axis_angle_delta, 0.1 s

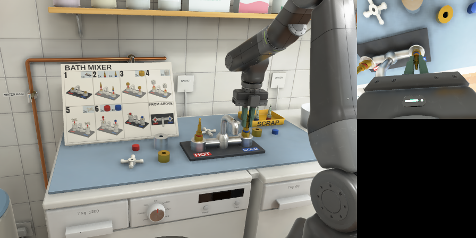R 421 -322 102, 0 0 -100, -72 -70 0, 12. Base. Camera 71 589 471, 54 -76 -36, -81 -59 3

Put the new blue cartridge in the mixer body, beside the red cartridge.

position: 0.0 0.0 -0.3; gripper: 0.0
base: 0.0 0.0 0.0
